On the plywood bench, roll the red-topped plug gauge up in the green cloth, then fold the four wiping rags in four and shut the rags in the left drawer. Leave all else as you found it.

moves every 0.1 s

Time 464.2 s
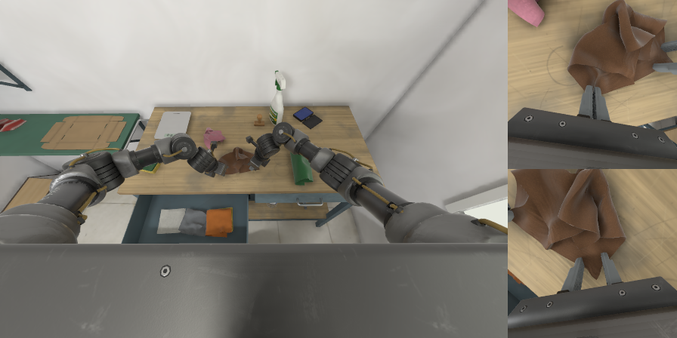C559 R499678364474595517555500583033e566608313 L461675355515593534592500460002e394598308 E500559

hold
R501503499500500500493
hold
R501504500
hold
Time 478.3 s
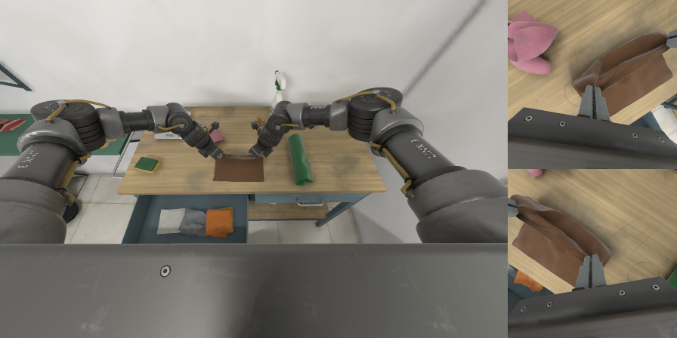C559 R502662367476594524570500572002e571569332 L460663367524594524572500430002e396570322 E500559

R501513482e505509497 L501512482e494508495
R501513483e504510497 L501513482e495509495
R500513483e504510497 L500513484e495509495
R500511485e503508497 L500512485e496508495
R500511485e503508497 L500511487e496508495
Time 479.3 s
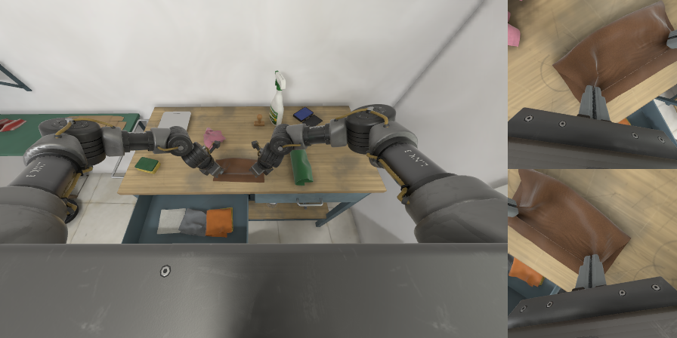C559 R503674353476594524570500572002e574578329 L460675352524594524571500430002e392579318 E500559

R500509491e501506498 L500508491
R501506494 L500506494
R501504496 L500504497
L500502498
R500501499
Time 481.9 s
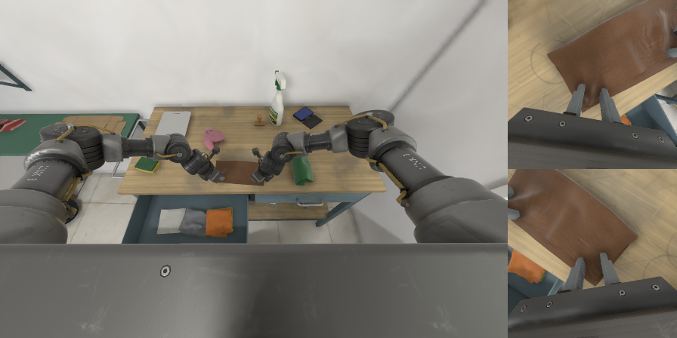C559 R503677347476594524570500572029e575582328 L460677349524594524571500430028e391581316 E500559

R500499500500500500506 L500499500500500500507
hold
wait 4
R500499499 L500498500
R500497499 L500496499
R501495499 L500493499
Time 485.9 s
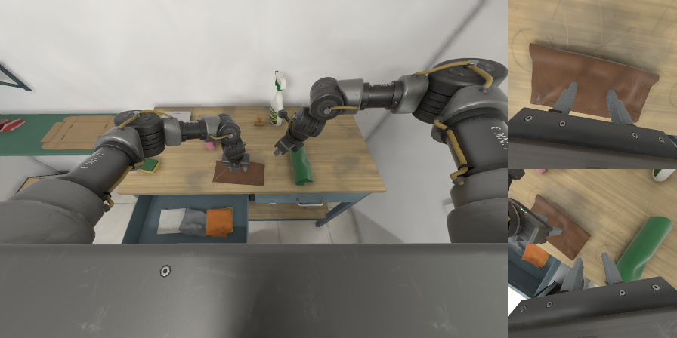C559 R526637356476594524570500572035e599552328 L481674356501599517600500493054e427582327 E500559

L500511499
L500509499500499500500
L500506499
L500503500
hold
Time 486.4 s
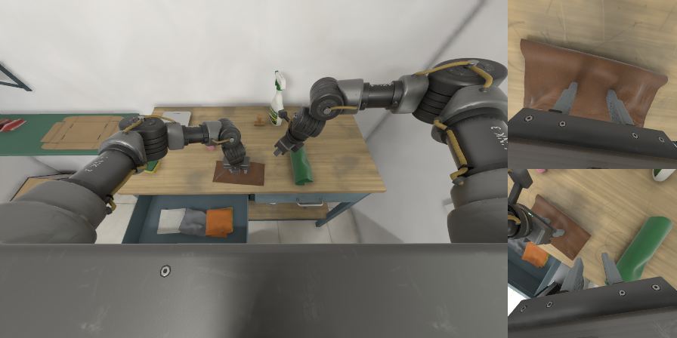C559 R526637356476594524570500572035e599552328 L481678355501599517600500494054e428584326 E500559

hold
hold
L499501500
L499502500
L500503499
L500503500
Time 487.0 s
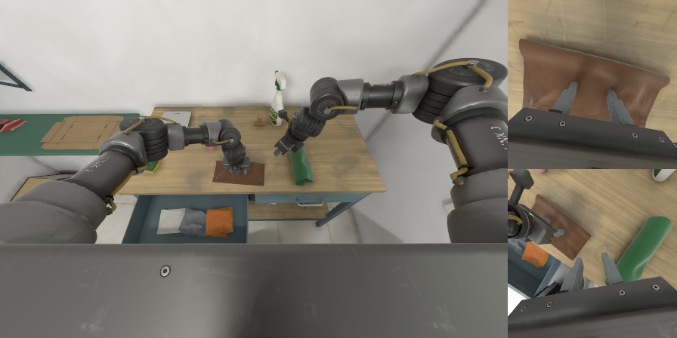C559 R526637356476594524570500572035e599552328 L481678356501599517600500494054e428585326 E500559

L500503500
L500503500
L500504500
L500503500
R500500501 L500503500500500500495
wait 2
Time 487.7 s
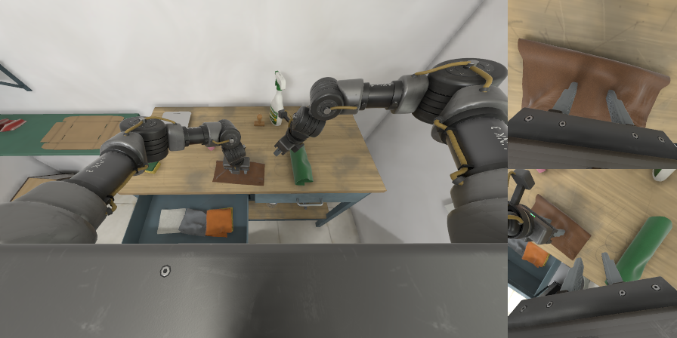C559 R526637356476594524570500572035e599552328 L481679356501599517600500493054e428585326 E500559

hold
hold
hold
hold
hold
L500503500500500500496
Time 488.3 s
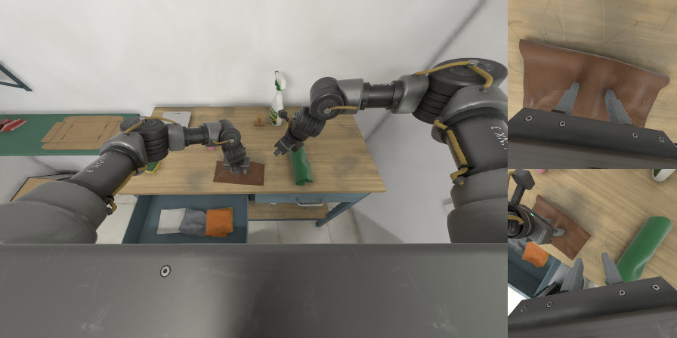C559 R526637356476594524570500572035e599552328 L481679356501599517600500493046e428585326 E500559

hold
L499503500500500500497
hold
L499503500500500500497
hold
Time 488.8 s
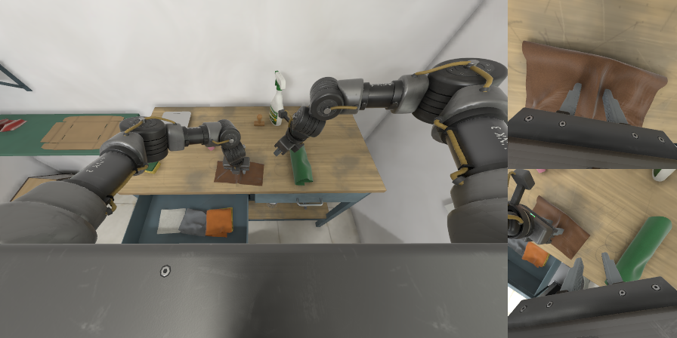C559 R526637356476594524570500572035e599552328 L481679356501599517600500493040e428585326 E500559

hold
hold
L500503499500500500495
hold
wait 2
L500503500500500500496
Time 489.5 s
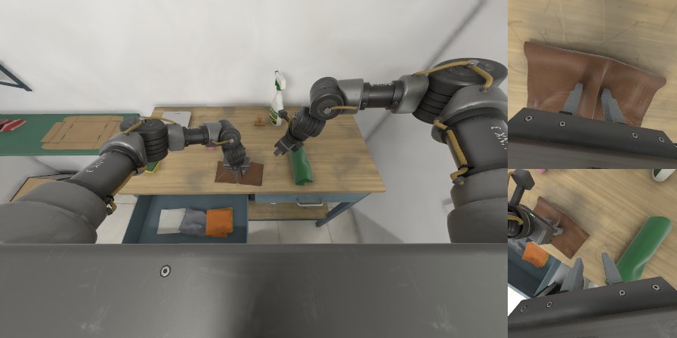C559 R526637356476594524570500572035e599552328 L481679356501598517600500493036e428585326 E500559

hold
L499503500500500500497
hold
L499503499500500500497
hold
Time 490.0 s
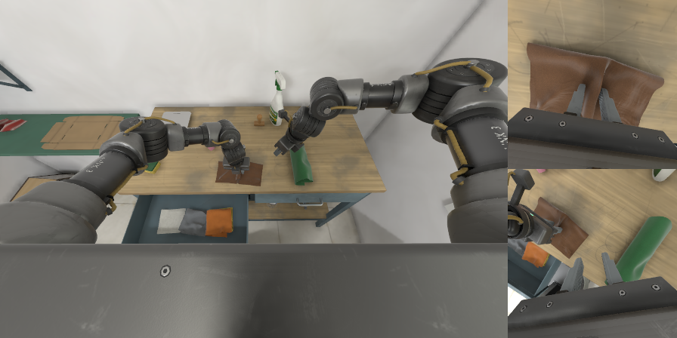C559 R526637356476594524570500572035e599552328 L481679356501598518600500493027e428585326 E500559

hold
hold
L500503500500500500496
hold
L500504500499500500497
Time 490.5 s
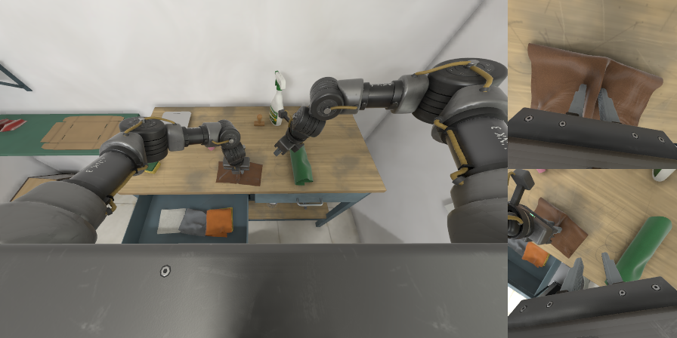C559 R526637356476594524570500572035e599552328 L481679356501598518600500493021e428585326 E500559

hold
L500503499500500500497
hold
hold
hold
L499503500500500500495
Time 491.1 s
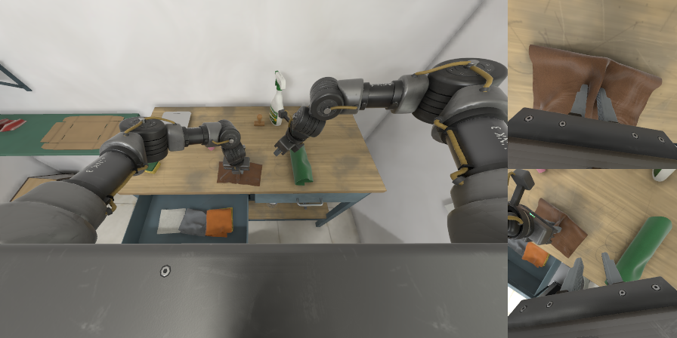C559 R526637356476594524570500572035e599552328 L482679356501598518600500493018e428585326 E500559

hold
hold
hold
L499503500500500500495
hold
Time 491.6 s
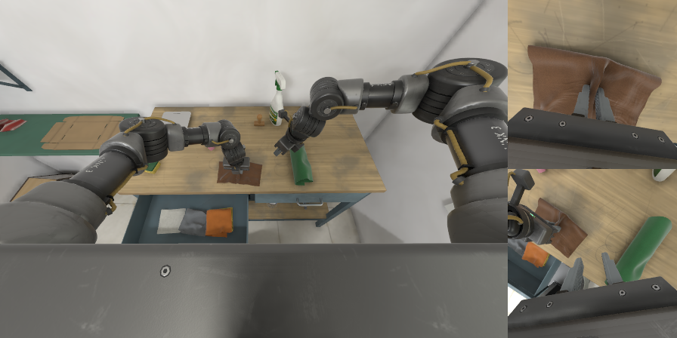C559 R526637356476594524570500572035e599552328 L482679356501598518600500493012e428585326 E500559

hold
hold
L499503500500500500495
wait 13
L499501500500500500510
L499502500500500501494
L499502500500500501494
L500502499500500500490
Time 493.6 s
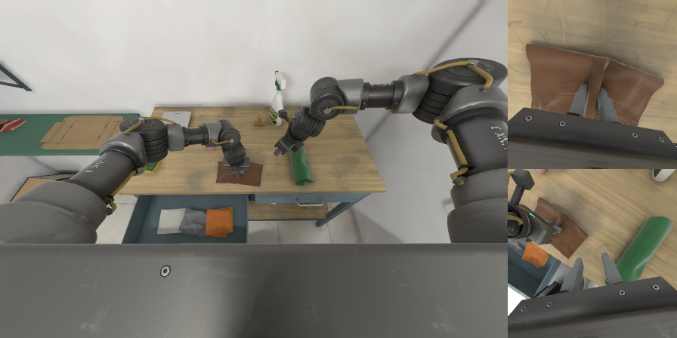C559 R526637356476594524570500572035e599552328 L481679356501598518600500493021e428585326 E500559

L500502499500500500490
L500502500500500500493
L500502500500500500493
L500502500500500500494
L500502500500500500494
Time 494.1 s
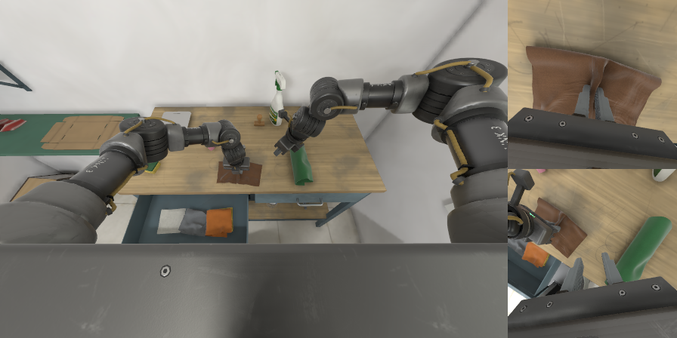C559 R526637356476594524570500572035e599552328 L481679356501598518600500493010e428585326 E500559

L499502499499500500495
L499503499
L499503500500500500500
hold
hold
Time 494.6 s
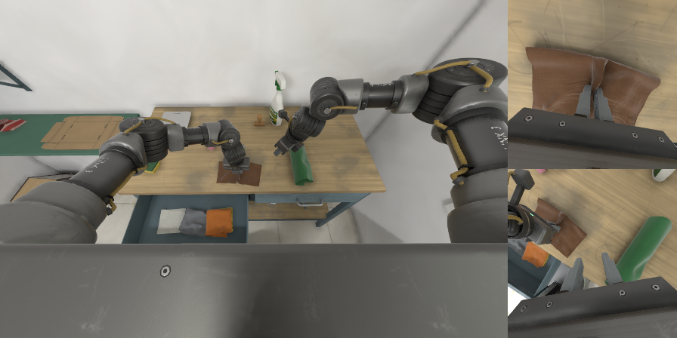C559 R526637356476594524570500572035e599552328 L481679356501598517600500493008e428585326 E500559

hold
L499502500
hold
L499501500
L499500500
hold
L500499500
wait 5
L500501499500500500510
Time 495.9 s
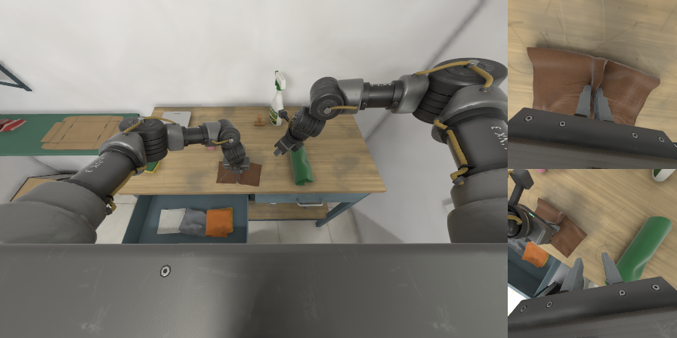C559 R526637356476594524570500572035e599552328 L481678356501598517600500493008e428585326 E500559

L500501499500500500508
hold
hold
L500500500500500500492
L500500500500500500492
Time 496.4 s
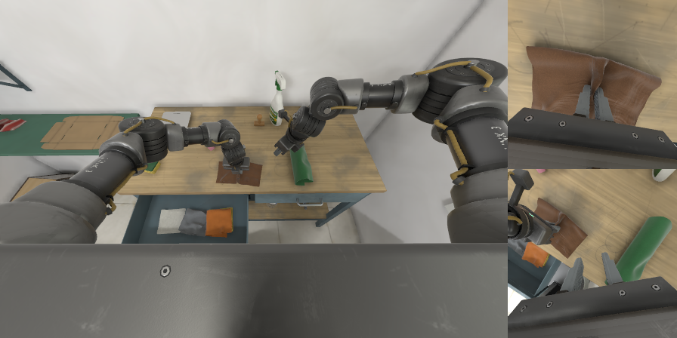C559 R526637356476594524570500572035e599552328 L481679355501598517600500493010e428585326 E500559

L500501500500500500495
L499501500500500500495
L500501500500500500495
hold
L500501500
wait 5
L500500500500500500510
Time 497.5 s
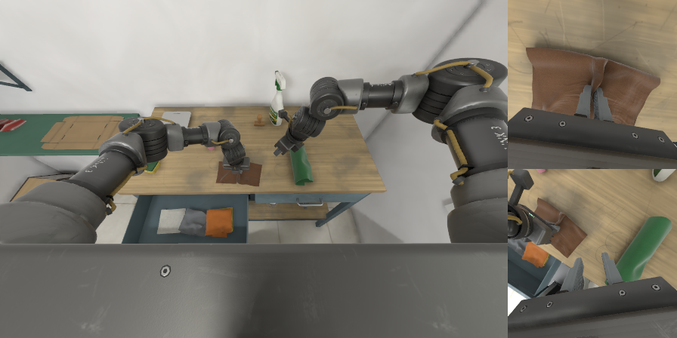C559 R526637356476594524570500572035e599552328 L481678356501598517600500493008e428585326 E500559

hold
L500499500
L500498500
L502497500
L503498500500500500508
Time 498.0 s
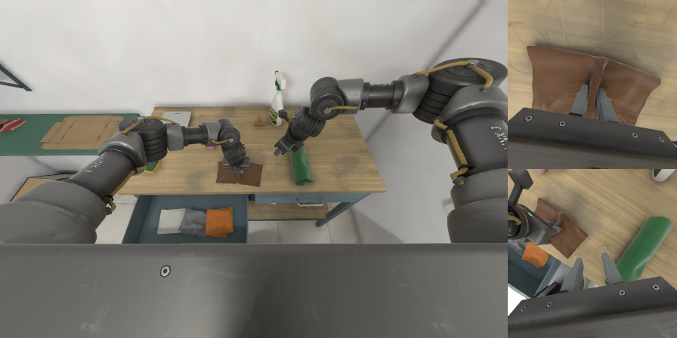C559 R526637356476594524570500572035e599552328 L482678355501598517600500493024e428585326 E500559

L504499500
L504500500
L503500499
L502500499
hold
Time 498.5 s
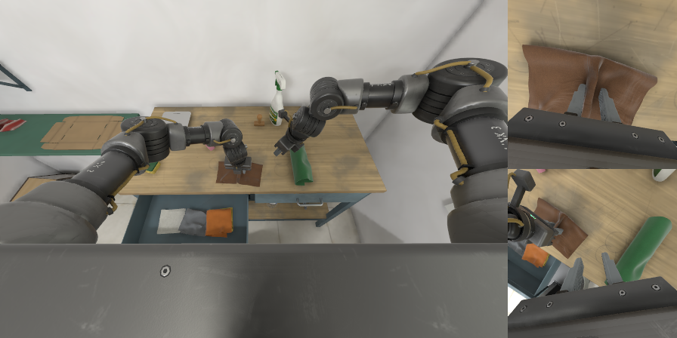C559 R526637356476594524570500572035e599552328 L483678355501598517600500493026e429585326 E500559

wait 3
L500501500
L500502500
L500503500
L500503500
L500503500
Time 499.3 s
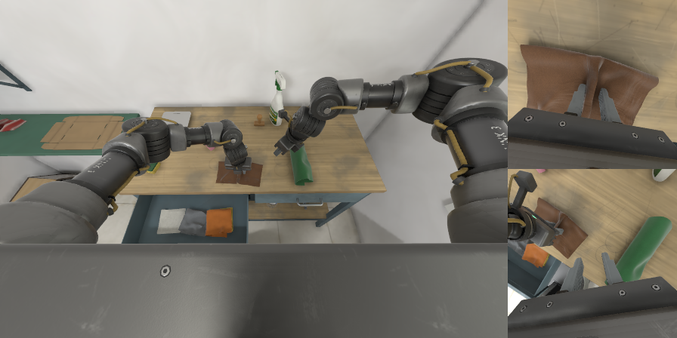C559 R526637356476594524570500572035e599552328 L483679355501598517600500493026e430585326 E500559

L500503500
L500504500
hold
L500503500500500500495
hold
hold
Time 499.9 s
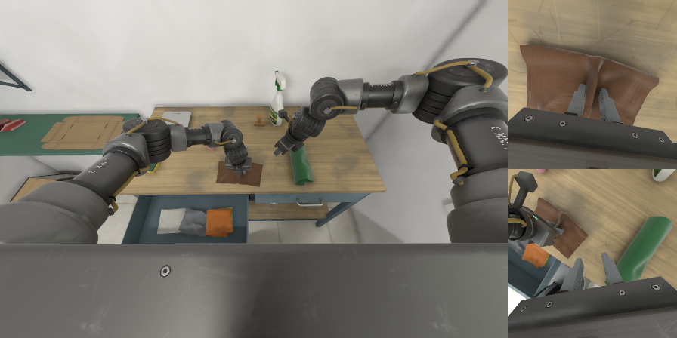C559 R526637356476594524570500572035e599552328 L483679356501598518600500493025e430586326 E500559

hold
hold
hold
L500503499500500500496
hold
L500503499499500500497
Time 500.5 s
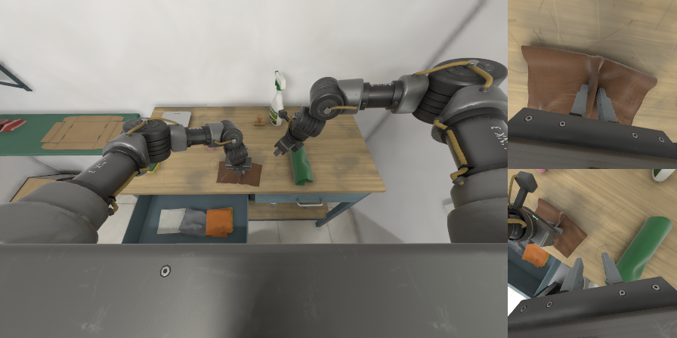C559 R526637356476594524570500572035e599552328 L484679356501598518600500493018e430586326 E500559

hold
L500503500500500500497
hold
hold
hold
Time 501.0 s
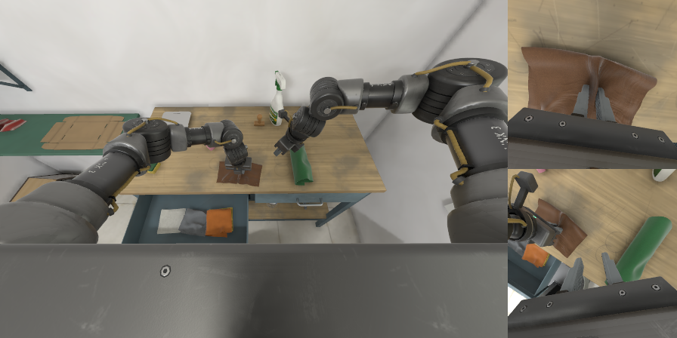C559 R526637356476594524570500572035e599552328 L484679356501598518600500493014e430586326 E500559

L500503500500500500493
L500503500500500500493
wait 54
L500501500
L500502500
L500502500500500500495
L500500499
hold
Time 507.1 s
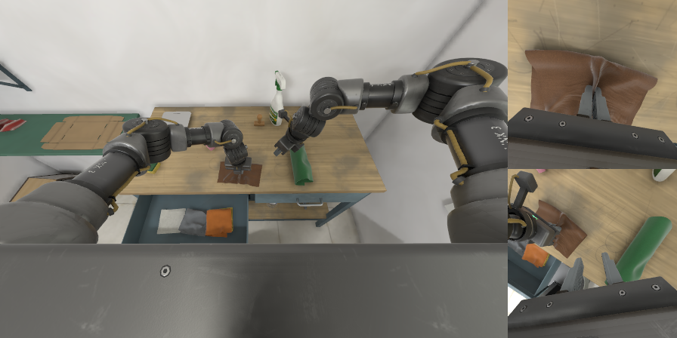C559 R526637356476594524570500572035e599552328 L483679356501598518600500493003e430586326 E500559

L501500500
hold
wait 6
L500499500
L500497500
L499494500
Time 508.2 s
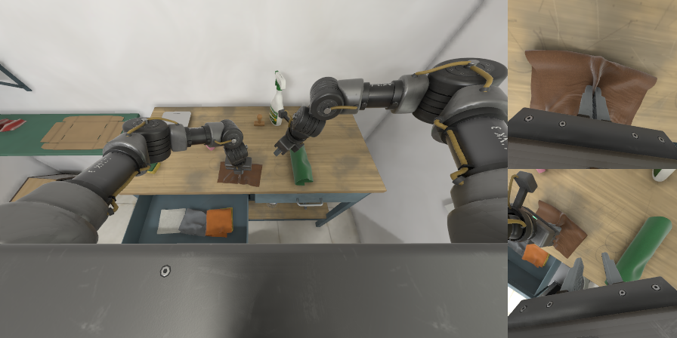C559 R526637356476594524570500572035e599552328 L484678355501598518600500493003e430585326 E500559

L499492500
L500490500
L500488500
L500487500
L500487500
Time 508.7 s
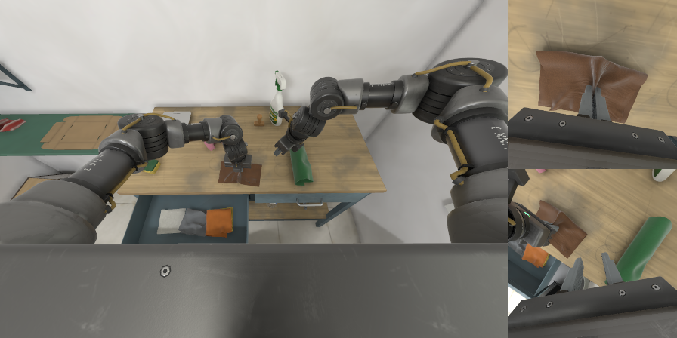C559 R526637356476594524570500572035e599552328 L484673355501598518600500493003e429583327 E500559

L500488500
L500487500
L500487500
L499487500
L500489499
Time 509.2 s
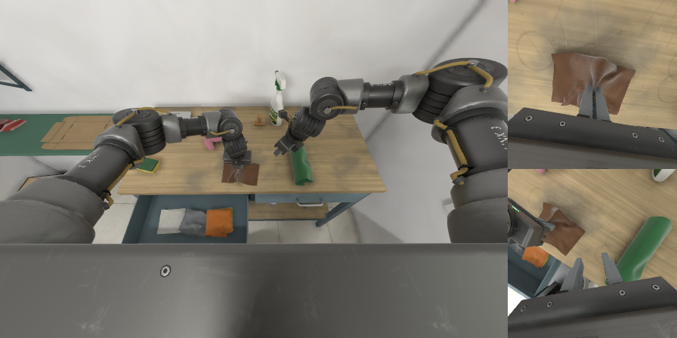C559 R526637356476594524570500572035e599552328 L483667355501598518600500493003e428579328 E500559

L500491500
L500494500
L500496500
hold
L500499500
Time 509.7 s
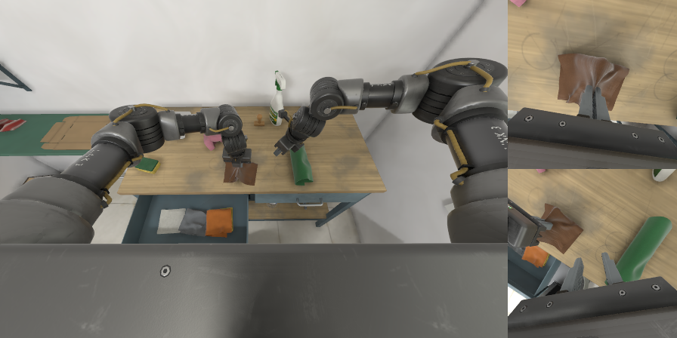C559 R526637356476594524570500572035e599552328 L483664355501598518600500493003e427578328 E500559

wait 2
L500498500
L500497500
L500494500
L500493499
L500490500e500488504
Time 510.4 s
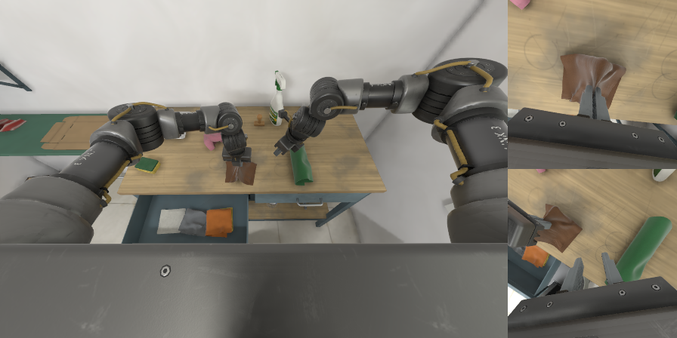C559 R526637356476594524570500572035e599552328 L483662355501598518600500493003e427577329 E500559

L500488500e501484505
L500485500e502479506
L500484499e501479505
L500483500e501478505
L500482500e500480504
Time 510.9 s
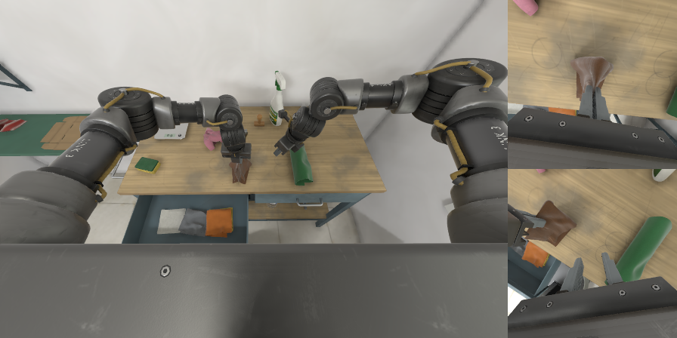C559 R526637356476594524570500572035e599552328 L483655355501598518600500493003e427567331 E500559

L498481499499500500500e497483503
L494480497e495479503
L489480495e489477502
L484482494e485478501
L480487492e483480500
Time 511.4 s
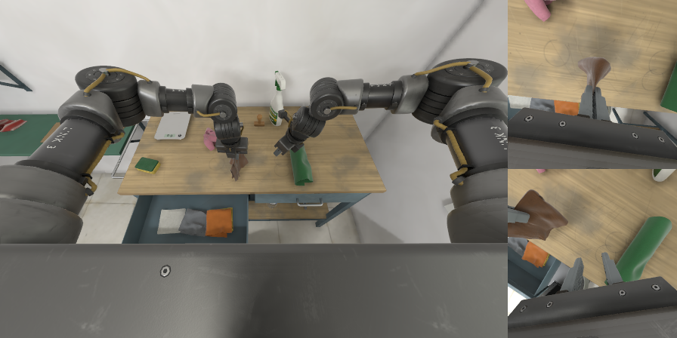C559 R526637356476594524570500572035e599552328 L480645354501598517600500493003e423557332 E500559

L477492490e479483498
L471496488e474487496
L466498486
L462501483499499500500
L461499483
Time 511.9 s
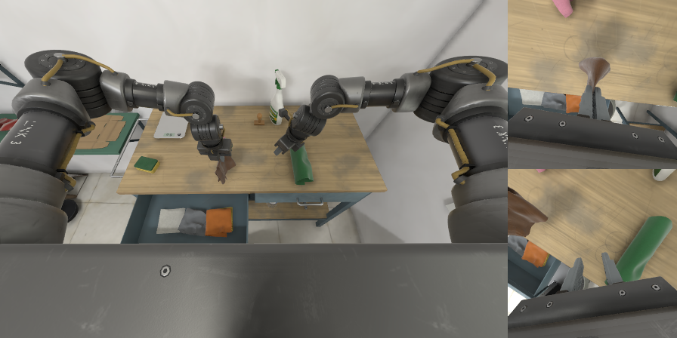C559 R526636356476594524570500572035e599551328 L467641348501599517600500493003e408550330 E500559

L461501482499498500500
L461500482
L461500482
L462500482499499501500e465496483
L462500482499498501500
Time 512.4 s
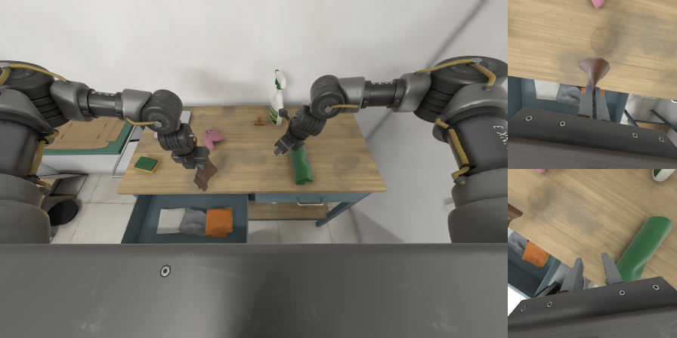C559 R526636356476594524570500572035e599551328 L445642338501599516600500496003e389550322 E500559

L463499482
L462501481
L462501481499499501500
L462501480499499502500
L462501479499499503500
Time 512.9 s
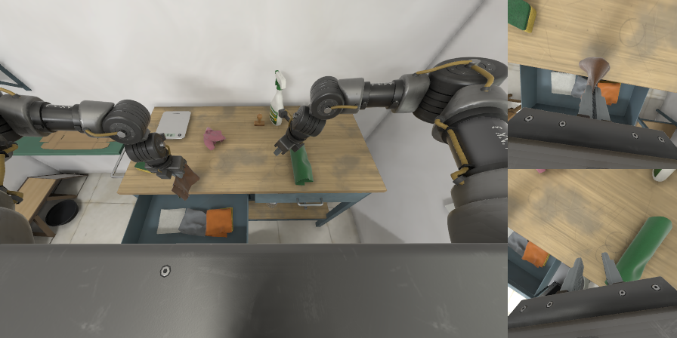C559 R526637356476594524570500572035e599551328 L426643329499599515600501498003e372551309 E500559

L464502479499500503500e473498474
L464503478499500503500e472498472
L463504478500500503500e472499469
L462505477500500503500
L463505478499500504500
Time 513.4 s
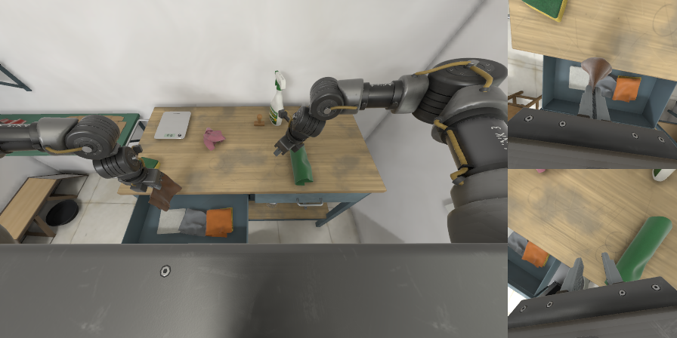C559 R526637356476594524570500572035e599552328 L409644319495599514600505498003e358551294 E500559

L464506478499500504500
L466508480499500505500
L468509482499499505500
L473512485499499506500
L477514489499500506500
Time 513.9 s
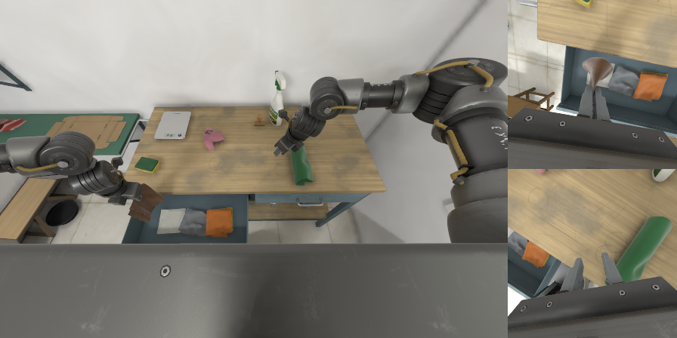C559 R526637356476594524570500572035e599552328 L391649308487598512599514498003e350553280 E500559

L481519492499500506500
L484522494499500506500
L488524495500500506500
L490525496500500506500
L493525496500500506500
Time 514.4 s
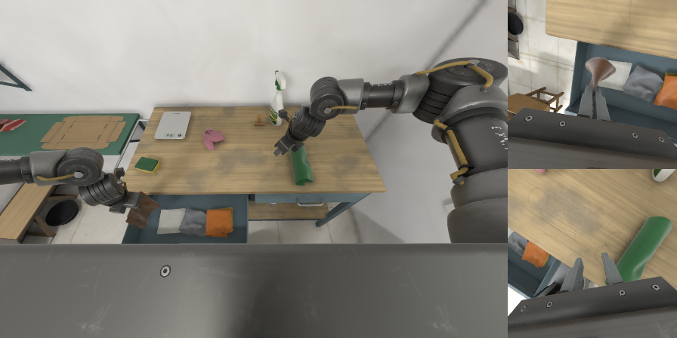C559 R526637356476594524570500572035e599552328 L383660305477597511597524498003e351559281 E500559

L495525497500500505500
L497523499500500505500
L498521500500500505500
L499518500500500505500
L499516500500500505500
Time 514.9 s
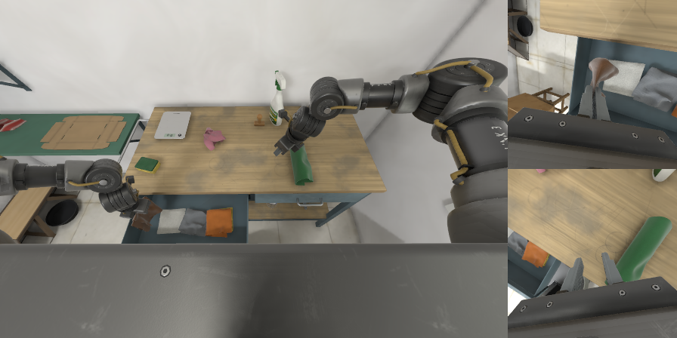C559 R526637356476594524570500572035e599552328 L381671304468594511595532498003e356567287 E500559

L500514500500500504500
L500511500500500503500
L499508499500500503500
L499505500
hold
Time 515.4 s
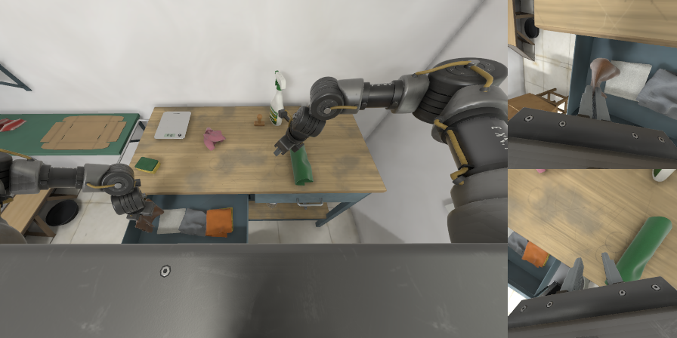C559 R526637356476594524570500572035e599552328 L381677304463592511593537498003e360572291 E500559

hold
hold
hold
hold
hold
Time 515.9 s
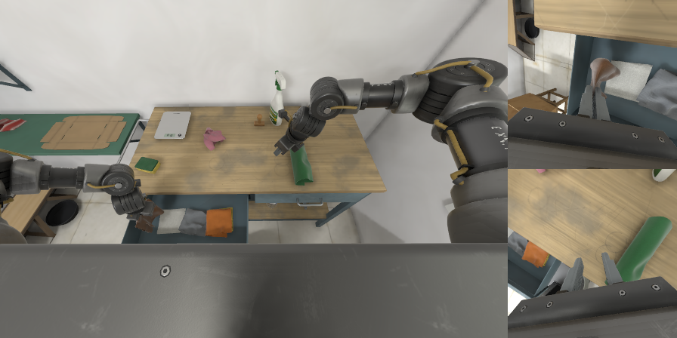C559 R526637356476594524570500572035e599552328 L381677304463592511593537498003e360572291 E500559

hold
hold
hold
hold
hold
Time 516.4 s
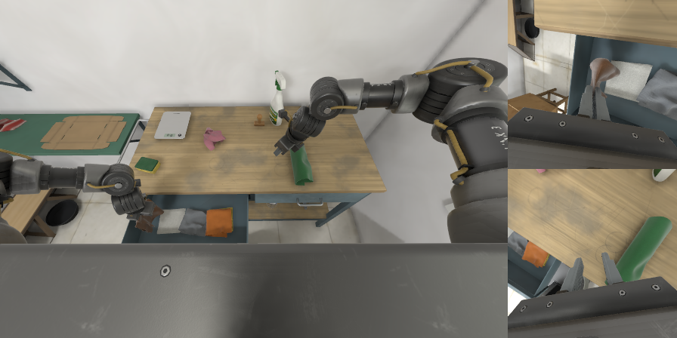C559 R526637356476594524570500572035e599552328 L381677304463592511593537498003e360572291 E500559

hold
hold
hold
L499501499
L498501499
L496502500
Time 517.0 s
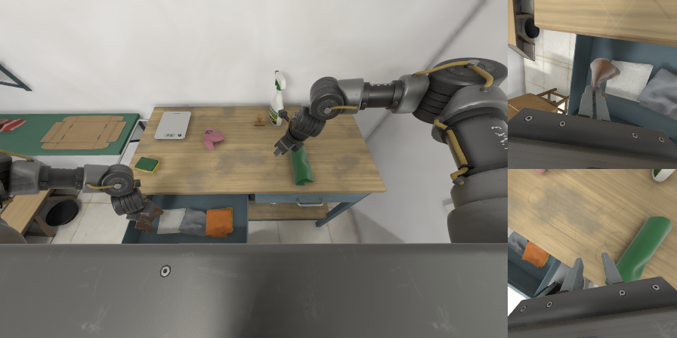C559 R526637356476594524570500572035e599552328 L381677304463592511593537498003e359572290 E500559

L493503500
L491506500
L490507500501500501500
L490510500
L491511499500500501500e500503498
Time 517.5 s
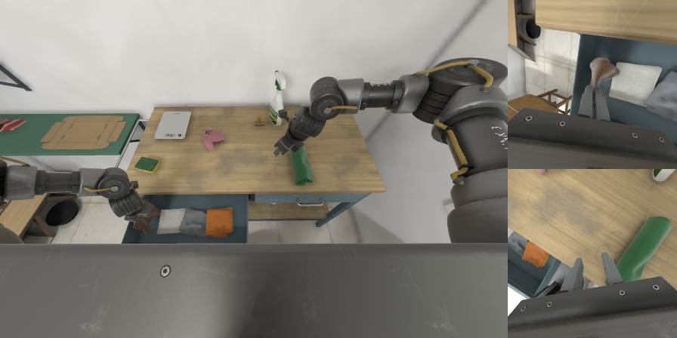C559 R526637356476594524570500572035e599552328 L376681304462592511592538498003e358573287 E500559

L494512499500500502500e504505503
L499512500500500502500
L502512500500500503500
L504511500500500503500
L506508500500500503500
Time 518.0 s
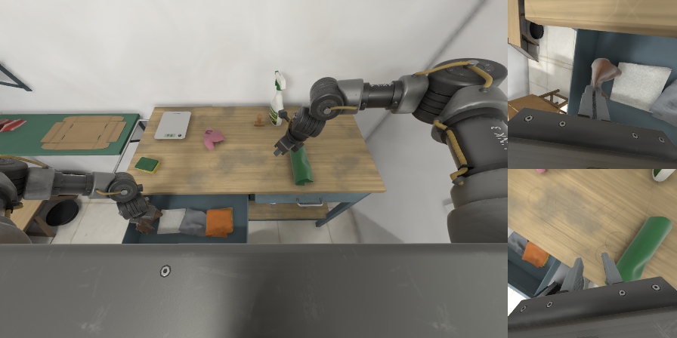C559 R526637356476594524570500571035e599552328 L376687304458590511591542498003e361577290 E500559

L509504500500500503500
L512502500
L513502500500500502500
L514502500500500502500
L514501501500500503500
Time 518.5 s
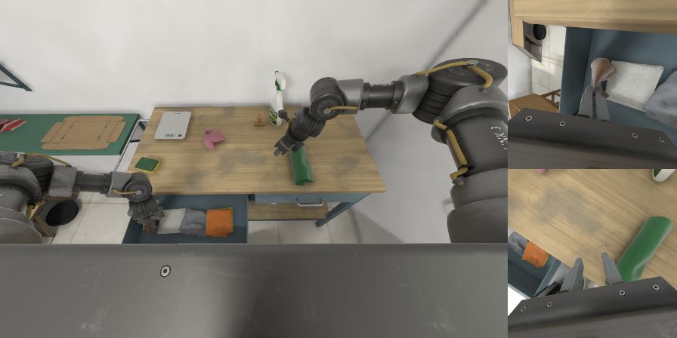C559 R526637356476594524570500572035e599552328 L382688304455589511589545498003e367582295 E500559

L514502500
L514503500500500502500
L512504500500500502500
L511504500500500502500
L509503500500500502500
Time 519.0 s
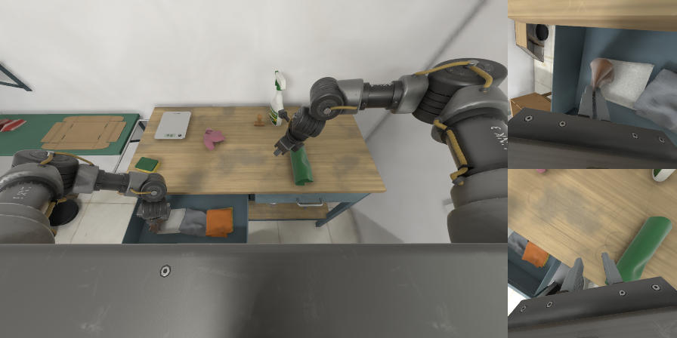C559 R526637356476594524570500572035e599552328 L388690304453587511588548498003e375587300 E500559

L507503500
L504502500500500501500
L503502500
hold
hold
